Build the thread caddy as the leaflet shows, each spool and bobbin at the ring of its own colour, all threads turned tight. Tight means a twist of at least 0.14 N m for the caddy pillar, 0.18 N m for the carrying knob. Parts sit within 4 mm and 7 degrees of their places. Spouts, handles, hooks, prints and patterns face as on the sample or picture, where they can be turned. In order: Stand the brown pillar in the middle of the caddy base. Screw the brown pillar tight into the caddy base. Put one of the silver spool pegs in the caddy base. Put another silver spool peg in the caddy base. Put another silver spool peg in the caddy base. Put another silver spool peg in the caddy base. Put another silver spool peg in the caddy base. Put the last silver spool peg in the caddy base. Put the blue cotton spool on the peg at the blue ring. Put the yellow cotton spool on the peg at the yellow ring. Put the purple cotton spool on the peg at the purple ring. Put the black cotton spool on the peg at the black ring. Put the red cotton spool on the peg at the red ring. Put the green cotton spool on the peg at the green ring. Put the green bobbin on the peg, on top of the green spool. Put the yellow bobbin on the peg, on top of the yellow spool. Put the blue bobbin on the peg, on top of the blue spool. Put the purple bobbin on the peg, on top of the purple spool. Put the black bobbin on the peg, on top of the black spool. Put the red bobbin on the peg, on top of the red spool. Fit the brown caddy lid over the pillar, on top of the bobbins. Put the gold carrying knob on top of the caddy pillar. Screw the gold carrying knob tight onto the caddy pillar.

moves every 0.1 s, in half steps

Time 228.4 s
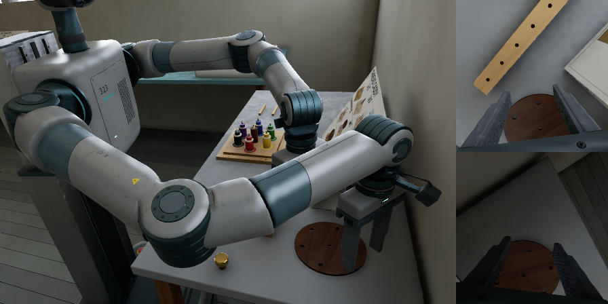C530 R554634362500600500414500448070e474576336 L530634403500600500585500552070e508553484

R506526502 L505524498
R506540502 L508538496
R506544502 L508542496
R504542501 L505540498
R501538503 L503536499
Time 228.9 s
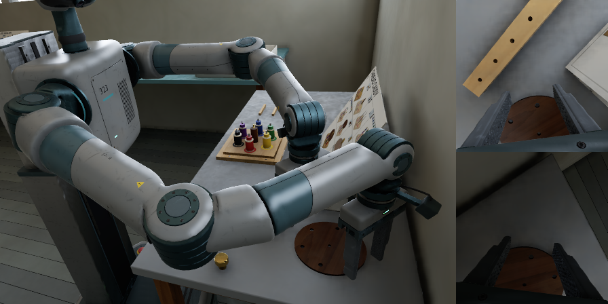C530 R555641362500600500414500448070e474580338 L532641402500600500585500552070e507558482

R499530502 L500530500
R499526504 L499526502
R496518505 L501516498
R495508509 L502508494
R493500512 L503502492
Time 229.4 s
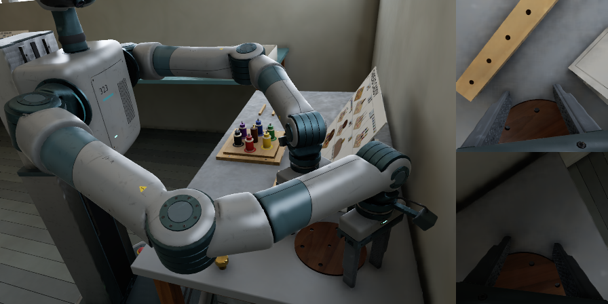C530 R555646362500600500415500448070e474582338 L532646401500600500585500552070e507561481

R491496514 L503498491
R491498514 L505498491
R491498512 L505498493
L504498495
R495498509500500500500
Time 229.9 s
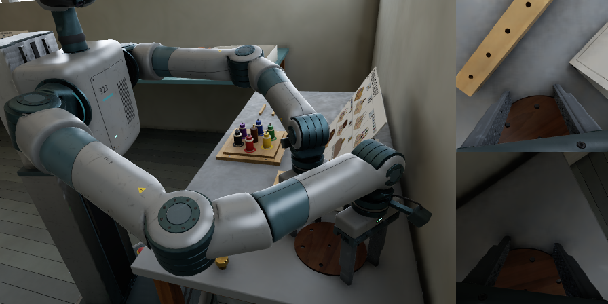C530 R555646364500600500414500449071e473583338 L533646399499600500586501551071e505562478

hold
hold
R493498508
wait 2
R493482508 L503482499
R493464508 L503464499
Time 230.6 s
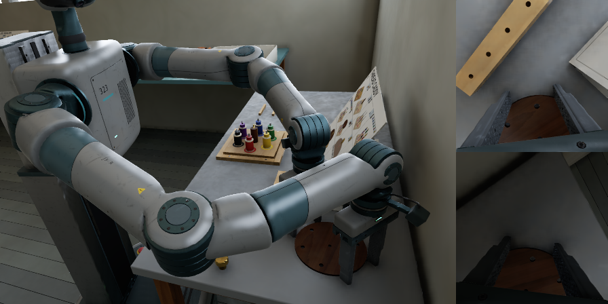C530 R555646364501600499414500450071e473583337 L533646399499600501586501551071e505562478

R493436508 L504436499
R493418508 L502416501
R492404510 L501402503
R486400514 L496398505e499440508
R477406523 L486404516e503436520
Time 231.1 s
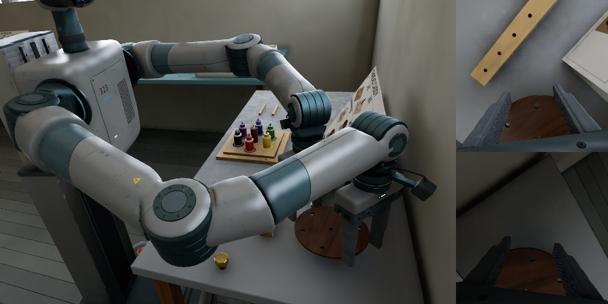C530 R554631364501600499414500450070e474575337 L533632399499600501586500552071e506553479

R463418538503494503500 L471414528499498497500
R446436555503492503500e496462488 L449434545499496497500
R432454571501490503500e488462481 L434452559499494497500
R421468582501490503500e488458481 L422468569498492499500
R415478586501490503500e487468483 L418476574498492499500
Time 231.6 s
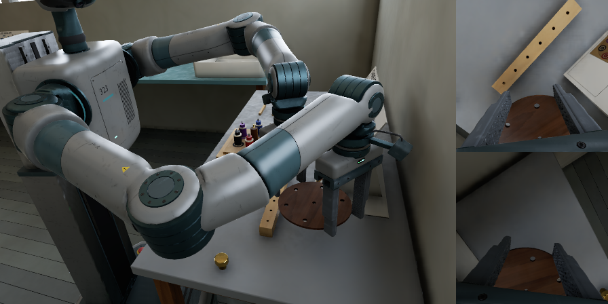C530 R545619374502600499415501447070e472568333 L523620408500600501584499554071e508541491

R416484591503490503500 L416480578498492499500
R419488594503490503500 L419484581498492499500
R424488598503490503500 L426486586
R432488605503490503500e520486522 L434488593498494499500
R441490610e527474531 L443488598498494499500
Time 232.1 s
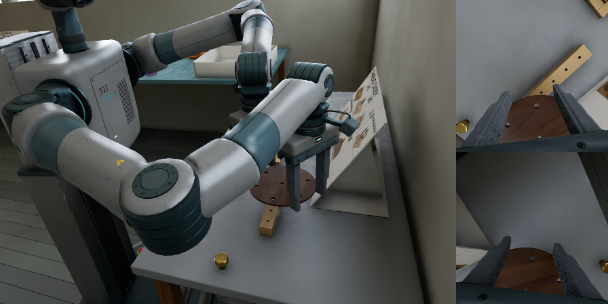C530 R531617391502600499418501443070e472565333 L507617425500600501582499558071e511535508

R449492616503492503500 L452490604498492499500
R459494619502492505500 L461492607
R469496621503490503500 L471494609500494500500
R479498622 L481496610500494500500
R485498624501492503500 L487496612500494500500e488496609
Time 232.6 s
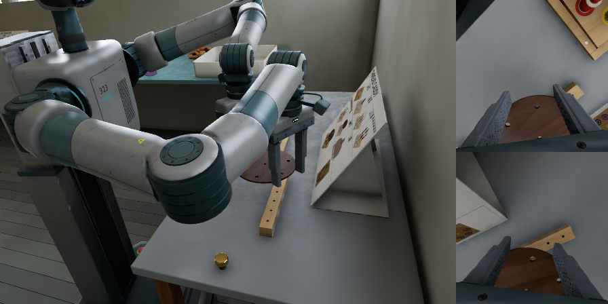C530 R525616414501600499420501440070e480561343 L499616446500600500579500561071e511533528

R488498626501492503500 L493498614498494499500e482498613
R490500626501492503500 L494498615498494499500
R493500625501492503500 L495498613
R493500625502492501500 L497498614501494498500
R494498623502492501500 L495498613501494498500e464508617
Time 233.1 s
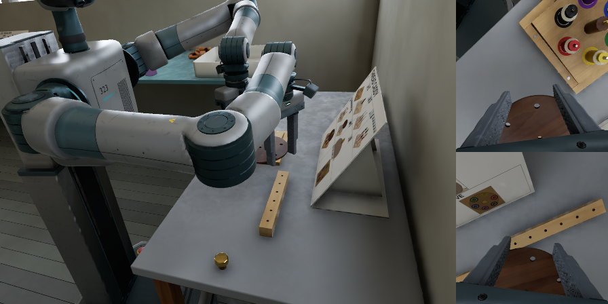C530 R525616437501600499422500437070e490561361 L498616469499600500577501564071e507533551

R494498623504492501500 L495498613501494498500e458508617
R492498623 L496498611499494497500e451510618
R492500623503492503500 L496500611e445514616
R492500623502492501500 L496500611501494498500e441518615
R494500623502492501500 L496500611501494498500e434516610
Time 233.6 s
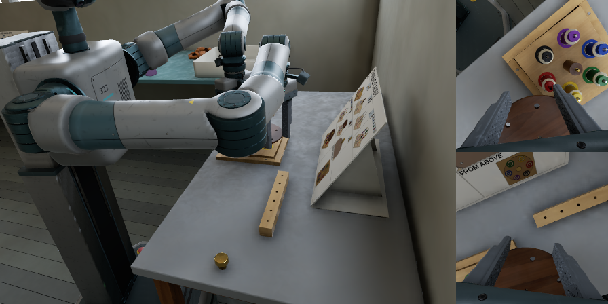C530 R525616461500600499425500434070e496560382 L497617491499600500575500566071e497535575

R494500623502492501500 L496498611
R492500621 L496498609499494497500
R492500616502492501500 L497498607
R492500610 L497500601499494497500
R492504593502494501500 L497504584
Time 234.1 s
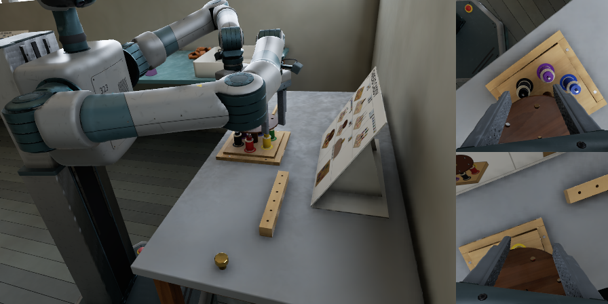C530 R525617484501600499427500432070e499559404 L496617514499600500573501569071e482540596

R492512574 L498510565501496498500
R492520546 L498520540e468516531
R493526525504496501500 L501524520
R494522511 L502520505
hold
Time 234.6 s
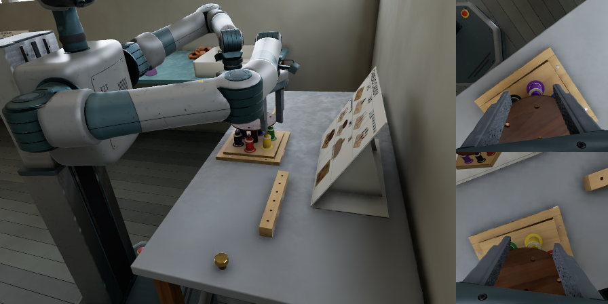C530 R525621494501600499428500431070e498561413 L496621523499600500572501570071e475544604

hold
R492498504
hold
hold
R491502501 L501500496
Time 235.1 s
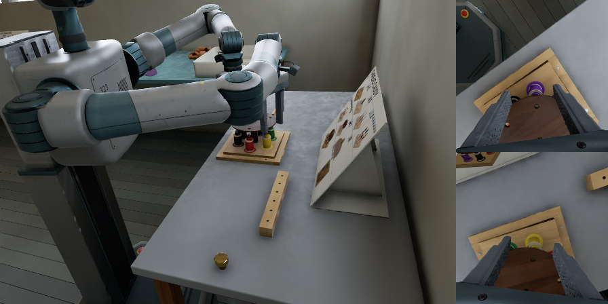C530 R525621494501600500428500431070e498562413 L496621523499600500572501570071e475544604

R490506498501500503500 L501506496499502497500
R490510498 L501508496
R492510499 L501510496
R491510501 L501510496
R493510502 L501510496
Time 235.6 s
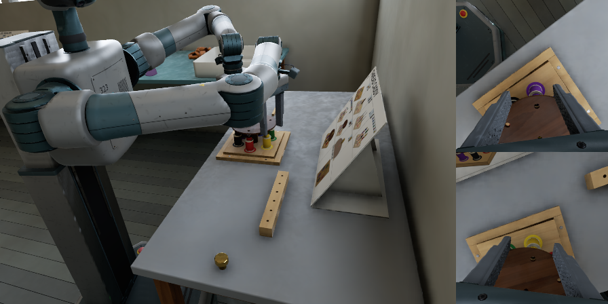C530 R524624493500600500427500431070e498563413 L496624523499600500572501569071e475545604

R493508502
hold
hold
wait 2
R491502501 L501502496
R491508501 L501508496
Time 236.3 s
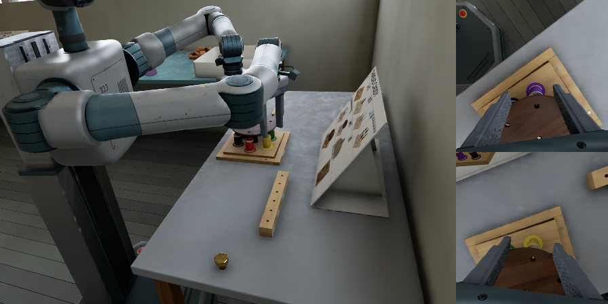C530 R525625493500600500427500431070e498564413 L496625523499600500572501569071e475546604

R491512501 L501512496
R493514502 L501512498
R497510497 L497508501
R500504494 L494502504
R504500489 L491498507
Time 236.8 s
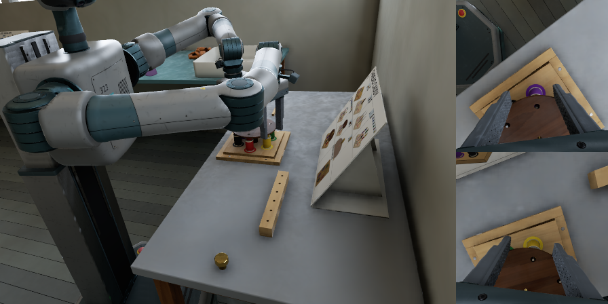C530 R524627493500600500428500431070e498565413 L496627523500600500572500569070e475547604

R507498488500500500500 L488498509
R506498489 L489498507
hold
hold
R499496497
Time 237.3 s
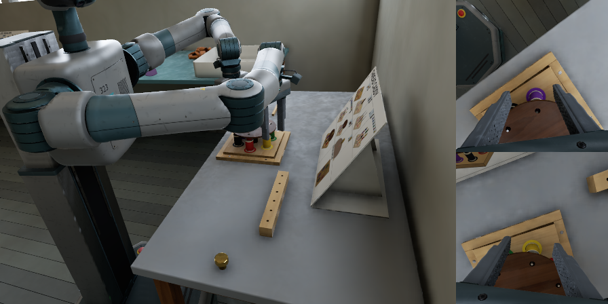C530 R526627492500600500428500431070e498565412 L494627525500600500572500569070e473548606

hold
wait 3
R498498495 L498498495
hold
hold
hold
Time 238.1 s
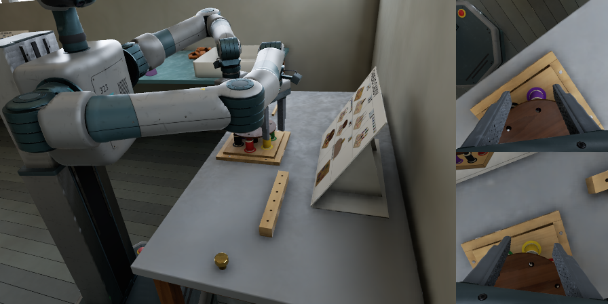C530 R526627491500600500428500431070e498565411 L494627524500600500572500569070e474547605

hold
R496478499 L496478499
R497458497500498500500 L496456501
R495436490500494500500 L495432509500496500500
R489430477500484500500 L490422522500492500500e466468517
R479444452500464500500 L482430551502482501500e442484536
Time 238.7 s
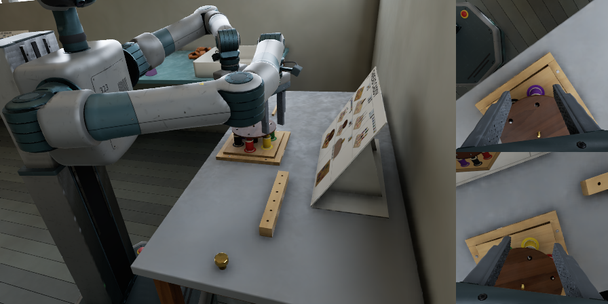C530 R526621491500600500429500430070e498560410 L494620525500600499572500570070e471544607

R470468423500442500484 L473446580502472501500e410504561
R460492394500420500500 L465460609502462501500
R453504377500406500500 L461468624500456500500
R449510366500398500500 L458472634500452500500
R446512361499394502500 L457472636502452501500
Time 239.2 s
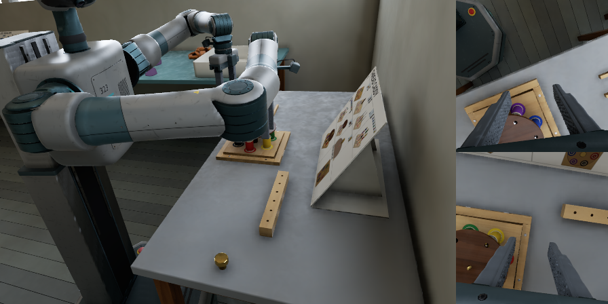C530 R518616471501600500475500403054e498560389 L488610546500600499552501586070e448550621

R446514361499392502500 L456474637502452501500
R446514361499392502500 L458474634502452501500
R446516361499392502500 L463480620502458501500
R446514361499394502500 L468488601504464501500
R447516359499394502500 L478504571504476501500
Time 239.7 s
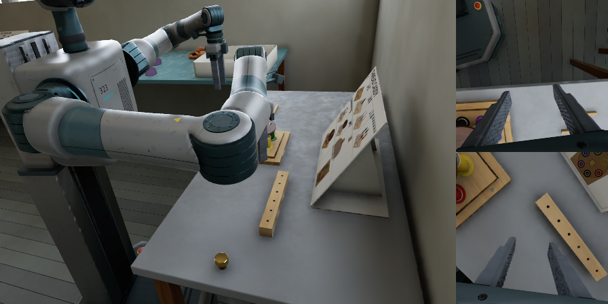C530 R507619444501600500548500412054e490564361 L480606572500600499523501597070e422563628

R447514359497394501500 L487518542504484499500
R447514359497392501500 L492520521
R446514361497392501500
R446514361499392502500
R446514361499392502500 L498500499500500500500
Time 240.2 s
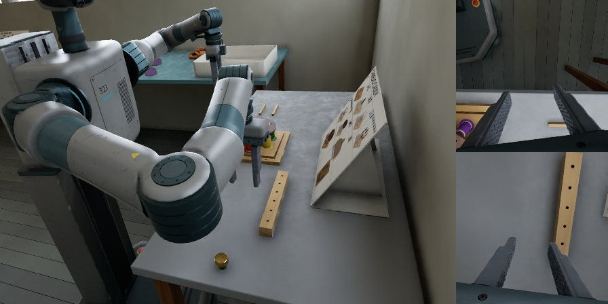C530 R498622418501600500592500461054e473567335 L479609577500600500516500599070e416566629

R448514362499392502500e388504387
R448514362498392499500e376500389
R448512362498394499500 Le504504499
R447514364498396499500
R451516376499404502500
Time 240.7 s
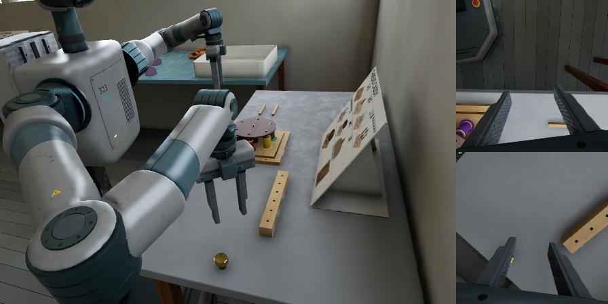C530 R487625388501600500591499540054e448568313 L479609577500600500516500599070e416566629

R457518395499418502500
R470526425499440502500
R482532455498464499500
R490528479498482499500
R496516492
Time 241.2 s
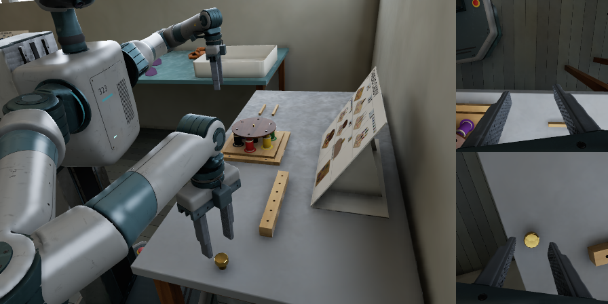C530 R481631373500600500568500573054e432570304 L479609577500600500516500599070e416566629

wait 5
R500500500
hold
hold
hold
R500516500
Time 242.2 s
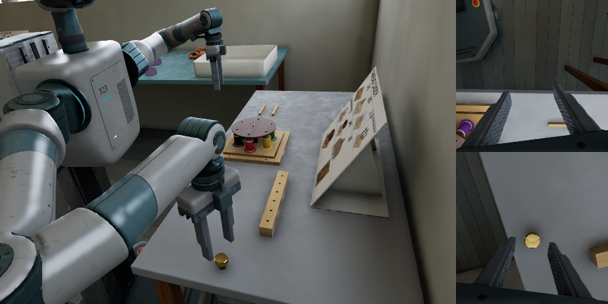C530 R481632373500600500567500574054e432570304 L479609577500600500516500599070e416566629

R500534500
R500554500
R498560499e501520504
R498554499
R498542499500500500500
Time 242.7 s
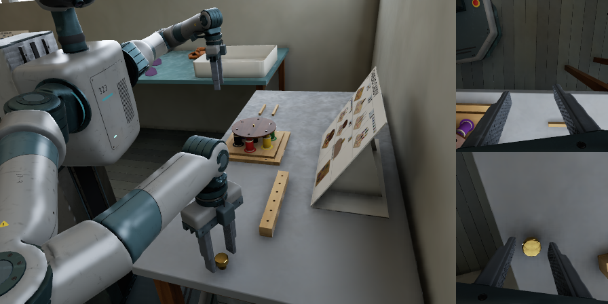C530 R481642373500600500567500574054e431573305 L479609577500600500516500599070e416566629

hold
hold
R498502499
R498500499500500500472
hold
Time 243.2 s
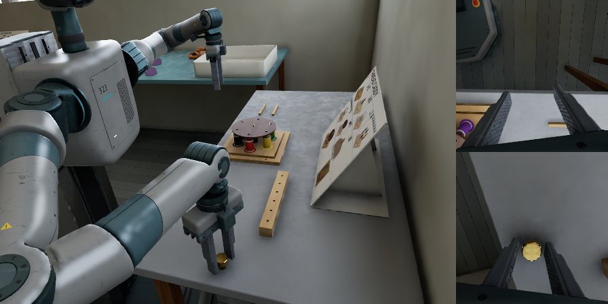C530 R481644373500600500567500574031e431575305 L479609577500600500516500599070e416566629

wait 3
R498498499500500500495
hold
hold
R498480499
R499460502
R502440513501496498500
R505432532500488500500
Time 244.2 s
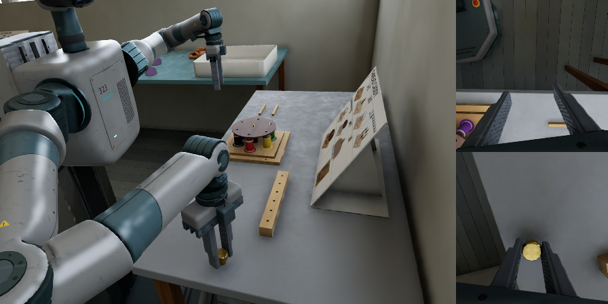C530 R482640374500600500567500574030e432573305 L479609577500600500516500599070e416566629

R510442561500476500500
R517456589500466500500
R521470612500460500500e613496562
R524476626500456500500e626496580
R525478630500452500500
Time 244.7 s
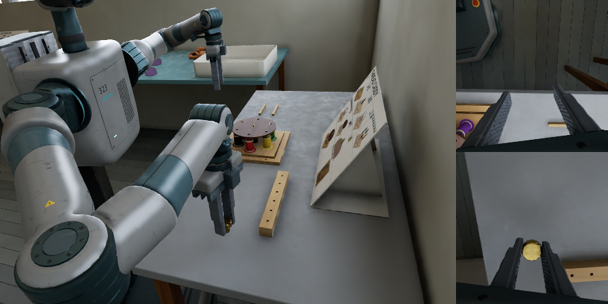C530 R485631391500600500550500587030e450571314 L479609577500600500516500599070e416566629

R524478632500452500500
R524478632502452501500
R524478632502452501500
R524478632503452499500
R524478632503452499500e591486618
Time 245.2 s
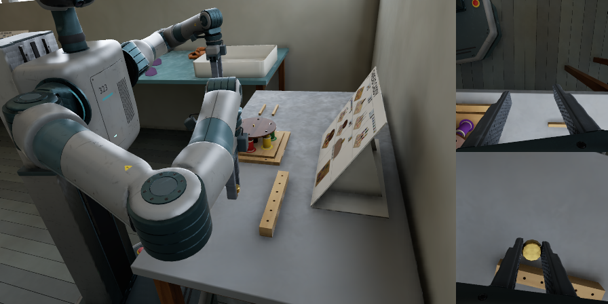C530 R491627418499600500518501598030e474570336 L479609577500600500516500599070e416566629

R525478630501452498500
R525478630501452498500
R525478630501452498500
R523478630503452499500
R525478630502452501500
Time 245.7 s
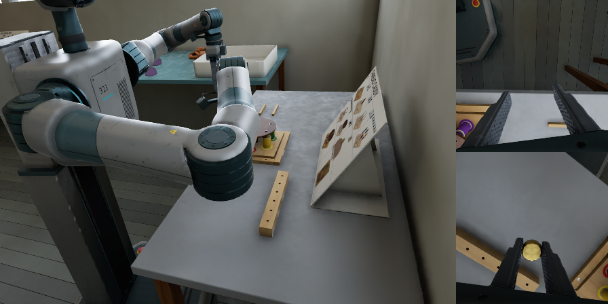C530 R497623444500600500484500599030e490567361 L479609577500600500516500599070e416566629

R525478630502452501500
R524478632501452498500
R524478632501452498500
R525478630501450498500
R525478630503450499500
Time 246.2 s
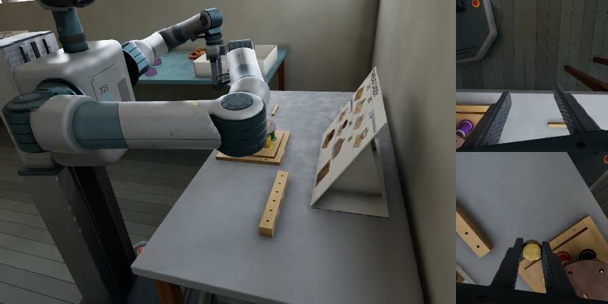C530 R502619471499600499452500588030e497564388 L479609577500600500516500599070e416566629

R525478630503452499500
R525478630503452499500
R524478628501454496500
R522480621501456496500
R519490600501462496500
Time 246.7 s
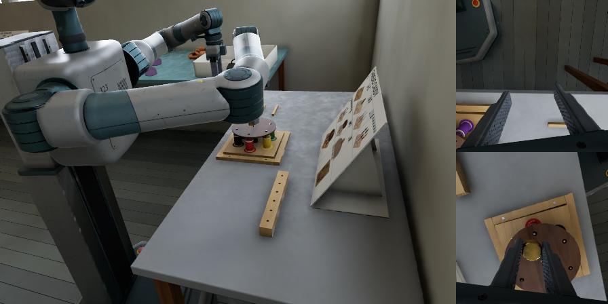C530 R508615497499600499426500567030e498559414 L479609577500600500516500599070e416566629

R514504578503470499500
R510520548503482499500
R504530525503490499500
R501524509
hold
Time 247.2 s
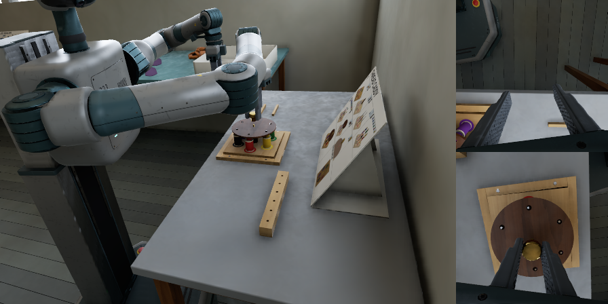C530 R510618508500600500417500556030e496560424 L479609577500600500516500599070e417566629

hold
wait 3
R499498497
R498498495
hold
hold
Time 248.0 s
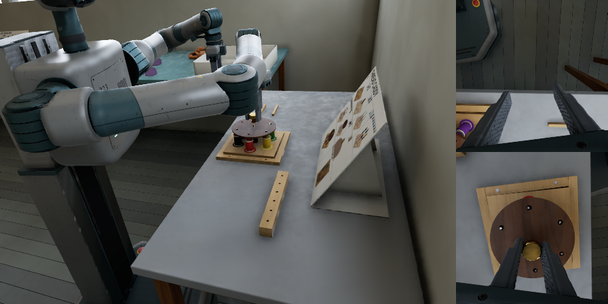C530 R510619508500600500417500556030e497561424 L479609577500600500516500599070e417566629

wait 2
R498506499
R496514499
R496520499
R496522499
hold
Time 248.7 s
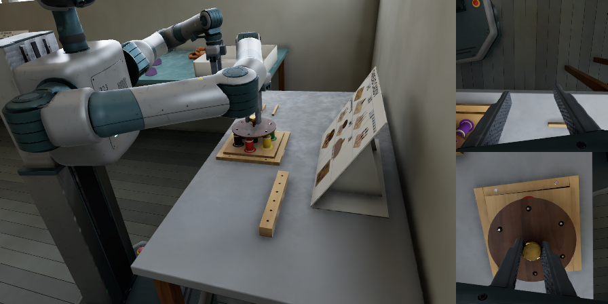C530 R510621508500600500417500556030e497562424 L479609577500600500516500599070e417566629

hold
R498502499
hold
hold
R498502499500546500500
R498502499500590500500
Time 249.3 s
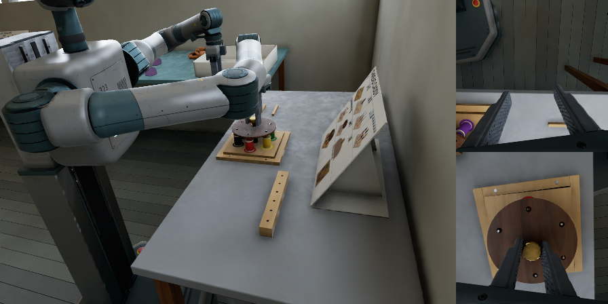C530 R510623508500600500419500559030e497563424 L479609577500600500516500599070e417566629

R498502499500628500500
R498502499500642500500
R498502499500648500500e498516506
R498502499500650500500
R498502499500650500500
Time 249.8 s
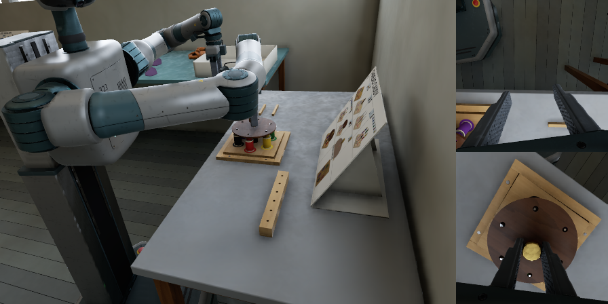C530 R510623508500600500500500600030e496564424 L479609577500600500516500599070e417566629

R499502497502648501500
R499502497502648501500
R499502497502648501500
R499502497500648500500e500488500
R499502497500648500500
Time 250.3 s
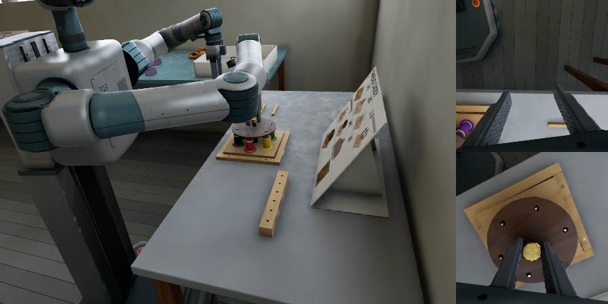C530 R510623508500600500585500552030e496565424 L479609577500600500516500599070e416566629

R499502497500648500500
R499502497500650500500
R499502497500650500500
R497502497500650500500
R497502497500648500500
